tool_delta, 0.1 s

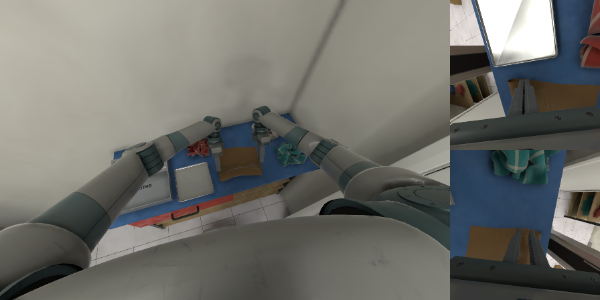R 200 789 429, 10 88 -46, 19 -47 -86, 19. L -36 795 372, 9 89 -45, -19 46 86, 2. Base. Head -12 58. Camera 1611, 0 85 53, 100 0 0

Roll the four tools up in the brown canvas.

R509493482502501500509 L500500500500500500498
